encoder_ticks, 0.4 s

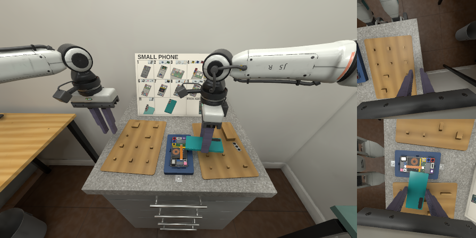R joints 111 25 -107 95 -69 82 -19, 450 -91 64, -4 0 -100, 99 -10 -4, 59. L joints 111 45 -110 89 105 -86 40, 508 266 67, 0 0 -100, 2 100 0, 23. Torso joints 309. Base. Head 0 40. Camera 155 0 418, 76 0 -64, 0 -100 0
3309,2334,836,3128,1259,2985,1832,59,3316,2559,794,3059,3246,1069,2499,23,309,0,0,2048,2048,2504

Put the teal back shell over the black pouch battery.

3270,2269,890,3094,1229,3007,1377,56,3317,2559,794,3059,3246,1069,2499,23,309,0,0,2048,2049,2504
